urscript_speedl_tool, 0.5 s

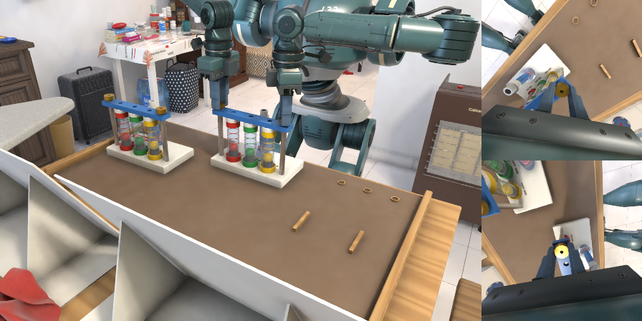R -53 338 923, 0 100 0, 55 0 83, 24. L 101 338 822, 0 100 0, 3 0 -100, 25. Base. Camera 526, 0 48 88, 100 0 0

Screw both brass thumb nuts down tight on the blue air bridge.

speedl(in_tool([0.000, 0.000, 0.001, -0.01, 0.00, -0.01]), a=5) # right
rq_move(174) # right
speedl(in_tool([0.000, 0.000, -0.002, 0.00, 0.00, 0.01]), a=5) # left
rq_move(173) # left
set_base([0.000, 0.000, 0.000])
